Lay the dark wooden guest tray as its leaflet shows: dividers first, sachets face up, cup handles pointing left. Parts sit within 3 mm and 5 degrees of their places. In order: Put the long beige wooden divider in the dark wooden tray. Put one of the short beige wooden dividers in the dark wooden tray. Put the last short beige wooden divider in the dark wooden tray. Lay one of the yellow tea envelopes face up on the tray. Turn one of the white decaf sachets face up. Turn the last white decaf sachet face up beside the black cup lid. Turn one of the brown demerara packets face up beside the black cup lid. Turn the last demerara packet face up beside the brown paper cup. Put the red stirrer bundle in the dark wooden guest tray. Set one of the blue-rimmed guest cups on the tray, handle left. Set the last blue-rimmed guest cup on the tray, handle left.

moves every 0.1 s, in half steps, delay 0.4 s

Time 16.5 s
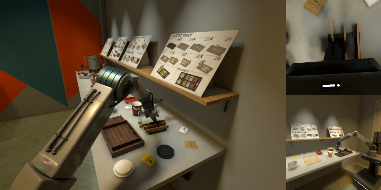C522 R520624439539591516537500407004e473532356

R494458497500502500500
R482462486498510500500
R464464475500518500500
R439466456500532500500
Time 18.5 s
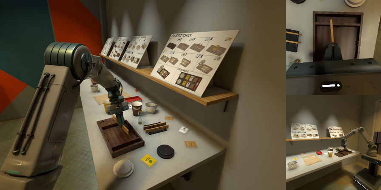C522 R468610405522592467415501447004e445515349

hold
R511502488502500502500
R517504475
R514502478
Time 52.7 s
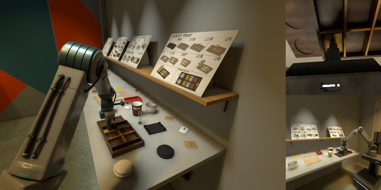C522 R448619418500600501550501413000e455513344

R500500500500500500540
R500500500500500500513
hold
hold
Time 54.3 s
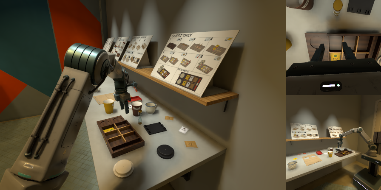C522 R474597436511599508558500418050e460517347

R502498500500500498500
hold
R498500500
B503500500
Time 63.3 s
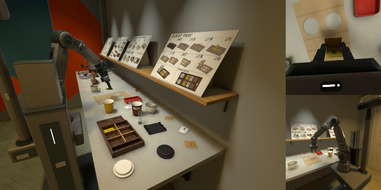C522 R423600539529595513536501407042e371497466

R528472387498560500500
R529478392498562500500
R534482397498566500500
R535488401500568502500
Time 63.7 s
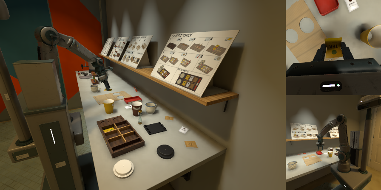C522 R427593514531595502502501400042e360494453

R537494405500570502500
R536500409498572500500
R537506413498572500500
R536510417498572500500
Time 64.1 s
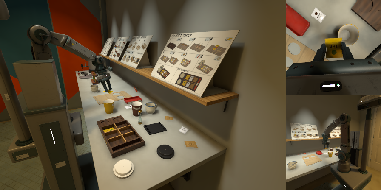C522 R433589491528595488456501410042e357494449

R536514419500572502500
R538520422500574502500
R537524424498574500500
R537526426498574500500
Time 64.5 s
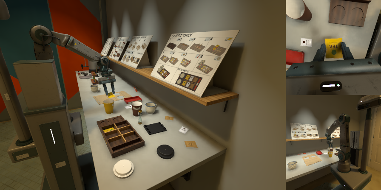C522 R441590473517595475417501444042e362494450

R534530427500574500500e568514507
R536534430500574500500e573518502
R536536430500574500500
R535538433500572500500
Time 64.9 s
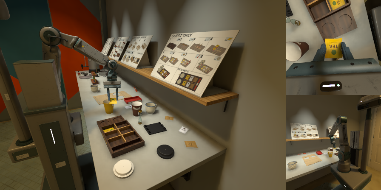C522 R448595457501595470400500496042e374496454

R535542435500572500500
R533544437500570500500
R529544446500562500500
R525542456500550500500
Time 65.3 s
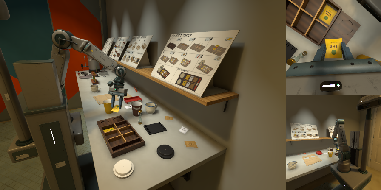C522 R456602442485595474412500548042e390500455

R518536471500534500500
R510530482500520500500
R503518493
R500506498500502500500
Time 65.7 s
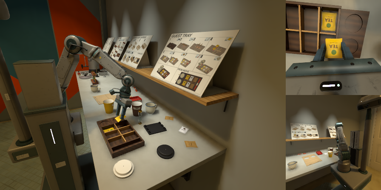C522 R462611430475595483443499582042e405507454

hold
hold
R501510496498496500500
R500518492498492500500
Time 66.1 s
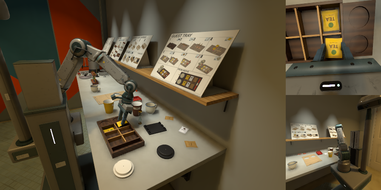C522 R463616428473595486451499587042e409510453

R499514494498494500500
R500504498498498500536
R500498500500500500500
hold
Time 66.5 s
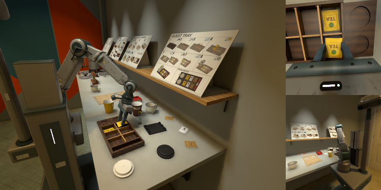C522 R463618427474595484448500586042e410511453

hold
R500500500
hold
hold
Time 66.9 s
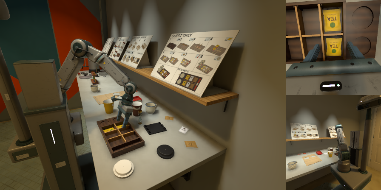C522 R463618427474595484448500585078e410511453

R499476504
R499454514500500498500
R494446550501500494500
R492454584503502494500
R491468600505502495500e460480515
R492482594505502495500
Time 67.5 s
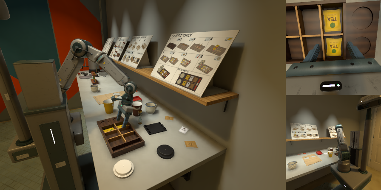C522 R463615427474595484448500585078e407509453

R492492574503500494500
R494498554503500496500
R497500528
hold
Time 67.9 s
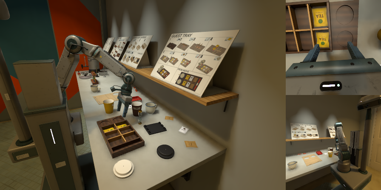C522 R462606444478597486448501586078e399505457

hold
hold
B496500500
B485500500
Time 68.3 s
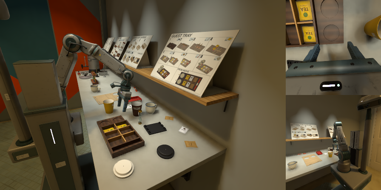C522 R461606454480597488449501586078e397504459

B469500501
R501500496 B455500502
B446500503
B444500503
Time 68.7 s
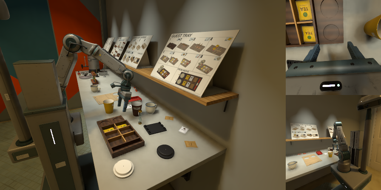C522 R462606452480597488449501586078e398504456

B448500503
B457500502
B471500501
B487500500
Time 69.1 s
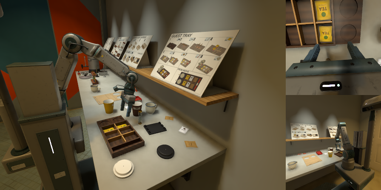C522 R471606433480597488448500586078e407504438

hold
hold
hold
hold
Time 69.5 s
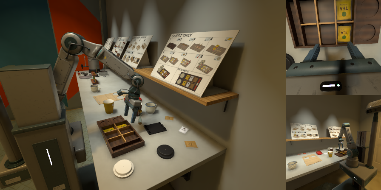C522 R477606421480597488448500585078e413504426

hold
R496482511500500498483
R493464527503500496500
R482460560505500493500
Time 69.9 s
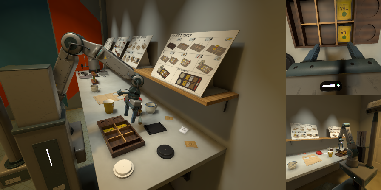C522 R477606422480597488448500585078e413504426

R472470590506500491500
R464480613506500489500
R460490621506502489500
R458498622506502491500
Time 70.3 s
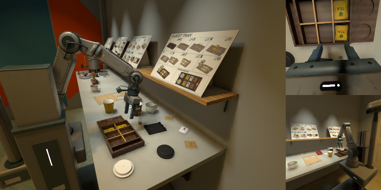C522 R475600428483598490448500585061e408502426

R458502622505502493500
R460508625507500493500
R466514624505500493500
R476524624505502493500
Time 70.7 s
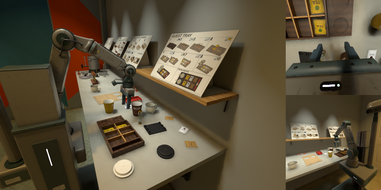C522 R467598453491599493449501586061e399499430

R489536622505502495500e527522550
R509552612505502495500e544532559
R528564595505502495500e553542565
R537566570503502496500e552544559
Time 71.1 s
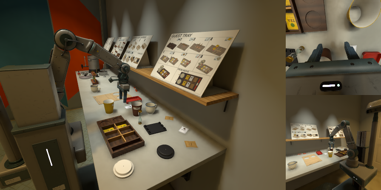C522 R460601479496600497449501586061e399501437

R538562546503502496500
R530552524
R518540510
R508522502
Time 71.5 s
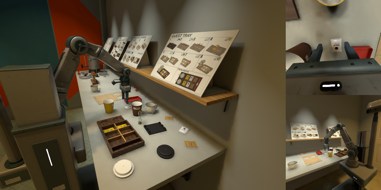C522 R464613499499600499451500587061e409509450

hold
hold
hold
R502512498
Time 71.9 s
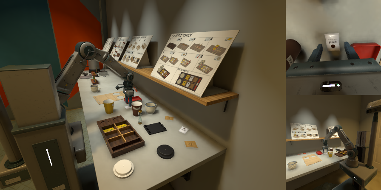C522 R469621503500600500451500587061e414514455

R504524499500502500500
R504528499
R502522500
R500514500
hold
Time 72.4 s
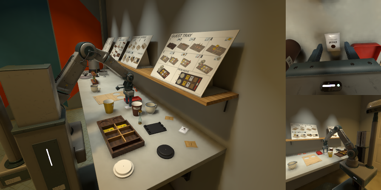C522 R469623503500600500451500587061e415514456

hold
hold
R500500500500500500477
hold
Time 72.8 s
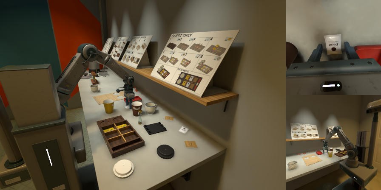C522 R469627503500600500452500588061e416516457

hold
hold
R498486498
R497464495
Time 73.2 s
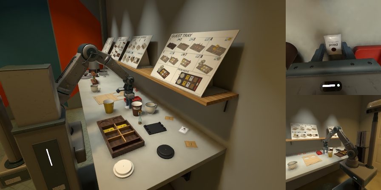C522 R469627503500600500452500588038e416516457

R491434484
R479410463
R471398437
R467400416500498500500
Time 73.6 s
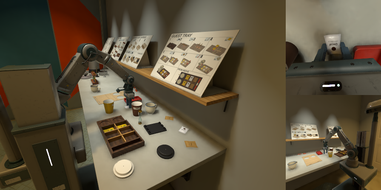C522 R469624502500600500452500588038e415514456

R475418399
R484438381
R495466369
R504492364
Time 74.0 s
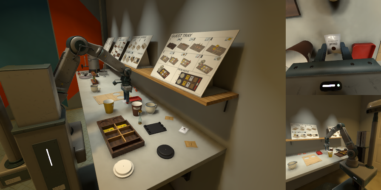C522 R464604491501600501451500587038e403503443

R510512363
R511526361498498502500
R504532362
R496532365
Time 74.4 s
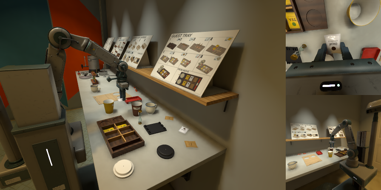C522 R462596464500600501451499587038e392497428

R487532365
R481534368
R478536382
R478538402
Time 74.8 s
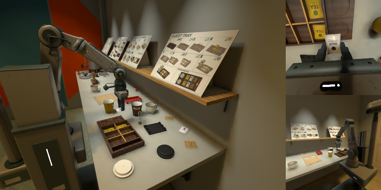C522 R462602435500600501450499587038e390496421

R483538428
R490536455
R494526478
R497512493
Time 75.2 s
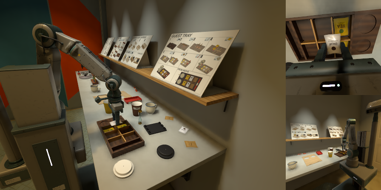C522 R458610410499600501450499587038e390496417

hold
R500500500
hold
R498508502500504500500
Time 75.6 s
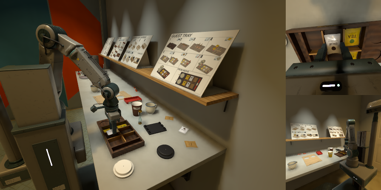C522 R456615404499600500450500587038e394497417

R494522501500510498500
R494526501500510498500
R496514499500506500500
R500502500500502500540
R500498500
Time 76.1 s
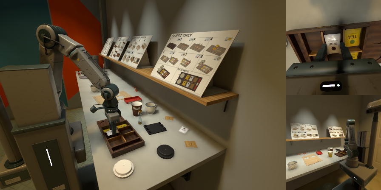C522 R456617404500600500453500588038e395497417

hold
hold
hold
hold
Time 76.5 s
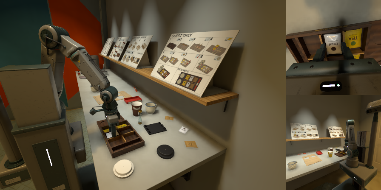C522 R455619404500600500456500590075e396497418

R502482500500506500500
R504466501500514500500
R508462502500528502500
R512470502500542502500
R520476504499554504500
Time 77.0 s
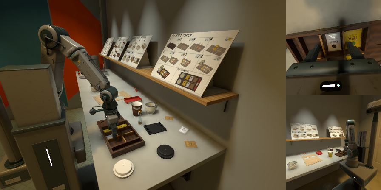C522 R455618404500600500457500590078e395497418

R522480504499564506460e514502501
R530482504498572508460
R536484503500576508460
R542486506504578511461
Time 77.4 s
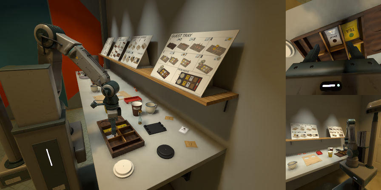C522 R458611405499600500484500599078e392496417

R548488507508580514500
R554490506509578516500
R560494506513576517500
R568496507519574516500
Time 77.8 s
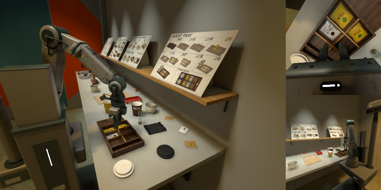C522 R465607406493600503538500593000e399498419

R576496507524572515500
R582498508526568511500
R586502508529566510500
R588504509531566506500e556538472
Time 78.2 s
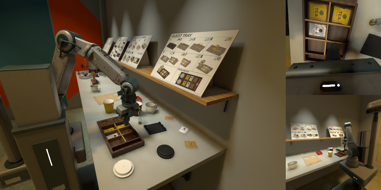C522 R478605407487597518582501558000e414504422

R593508512530566502500e546534470
R595510514529564497500
R599512517527564495500
R601516517524564492500
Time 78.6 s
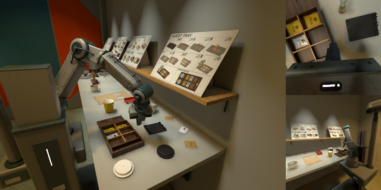C522 R496605409494590543599501512000e429513418

R602518520520564490500
R602524522516564489500
R603526524512564490500
R603530528508562491500
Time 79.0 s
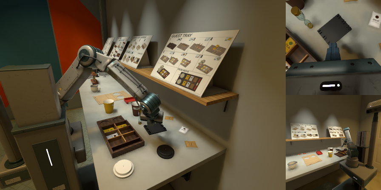C522 R517608412520580556594501466000e437519415

R602530532503558493500
R592528530501548494500
R578526527499538496500
R559518524498524498500
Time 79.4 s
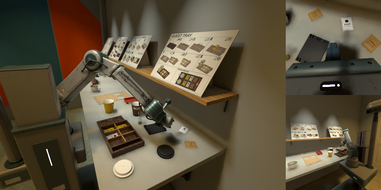C522 R538613417549573548570501428000e442524419

R541512520498512500500
R521506508
R506502503498502498500
hold
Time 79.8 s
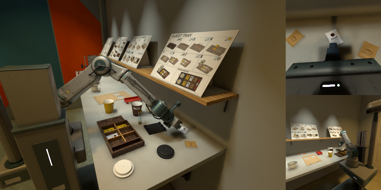C522 R555619423562571534547501412000e447532426

hold
hold
hold
R513510507
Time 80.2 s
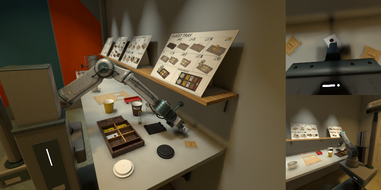C522 R558619424563571532545500411000e449534427

R524522513
R526528515
R520520512502500500500
R511512506
hold
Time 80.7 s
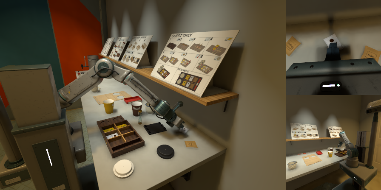C522 R560621425563571532545500411000e450536428

R500500502
hold
hold
hold
